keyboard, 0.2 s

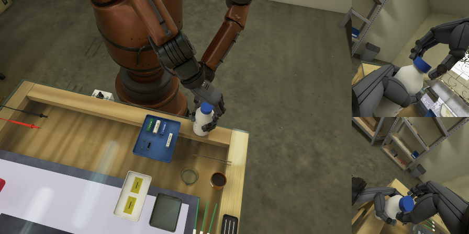R 109 567 375, 0 100 0, 90 0 -43, 48, tips 13 9 104, 17 69 106, 3 69 105, -11 70 102. L 94 624 355, -58 0 -82, -82 0 58, 28, tips 12 -17 103, 17 -60 104, 4 -55 104, -11 -60 101. Camera 698, 2 86 52, 100 -3 0

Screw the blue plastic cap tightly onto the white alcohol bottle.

L> x15
